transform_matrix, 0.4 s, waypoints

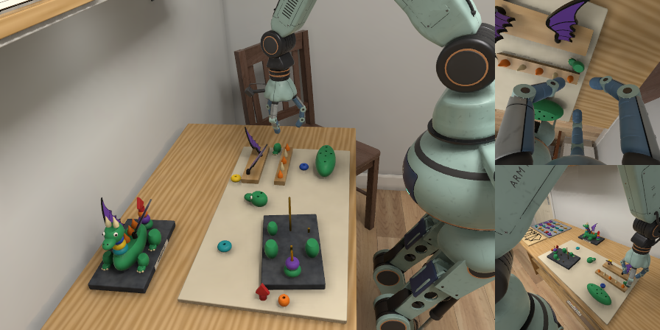R 415 -169 108, 0 1 -100, -26 -96 -1, 58, tips 0 -30 147, 26 15 146, -44 25 146. Base. Camera 243 934 684, 22 -81 -54, -98 -20 -8
matrix: 0.965 -0.263 0.001 0.415 -0.263 -0.965 0.007 -0.169 -0.001 -0.007 -1.000 0.108; gripper: 0.058; thumb: 0.000 -0.030 0.147; index: 0.026 0.015 0.146; middle: -0.044 0.025 0.146
base: 0.000 0.000 0.000

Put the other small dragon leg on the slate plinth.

matrix: 0.963 -0.270 -0.003 0.419 -0.270 -0.963 -0.001 -0.171 -0.003 0.002 -1.000 0.036; middle: -0.043 0.024 0.146
